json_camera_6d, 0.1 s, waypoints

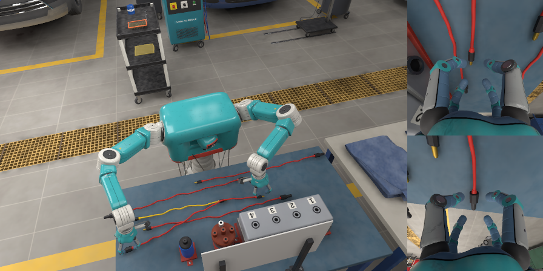R -323 465 1177, -10 75 65, -36 58 -73, 54, tips 0 -34 123, 34 0 123, 0 34 123, -34 0 123. L 276 258 1324, 22 66 72, -79 -32 52, 44, tips 0 29 123, 29 0 123, 0 -28 123, -28 0 123. Base. Camera 1213, -6 -69 -72
{"right": {"position": [-0.323, 0.465, 1.177], "rotation": [0.928, 0.306, -0.213, -0.359, 0.583, -0.729], "gripper": 0.054, "thumb": [0.000, -0.034, 0.123], "index": [0.034, 0.000, 0.123], "middle": [0.000, 0.034, 0.123], "ring": [-0.034, 0.000, 0.123]}, "left": {"position": [0.276, 0.258, 1.324], "rotation": [-0.573, 0.684, -0.451, -0.790, -0.316, 0.525], "gripper": 0.044, "thumb": [0.000, 0.029, 0.123], "index": [0.029, 0.000, 0.123], "middle": [0.000, -0.028, 0.123], "ring": [-0.028, 0.000, 0.123]}, "base": [0.000, 0.000, 0.000]}

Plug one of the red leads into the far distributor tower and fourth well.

{"right": {"position": [-0.317, 0.479, 1.196], "rotation": [0.928, 0.305, -0.213, -0.359, 0.582, -0.729], "gripper": 0.054, "thumb": [0.000, -0.034, 0.123], "index": [0.034, 0.000, 0.123], "middle": [0.000, 0.034, 0.123], "ring": [-0.034, 0.000, 0.123]}, "left": {"position": [0.264, 0.278, 1.335], "rotation": [-0.573, 0.684, -0.451, -0.791, -0.316, 0.524], "gripper": 0.044, "thumb": [0.000, 0.029, 0.123], "index": [0.029, 0.000, 0.123], "middle": [0.000, -0.029, 0.123], "ring": [-0.029, 0.000, 0.123]}, "base": [0.000, 0.000, 0.000]}
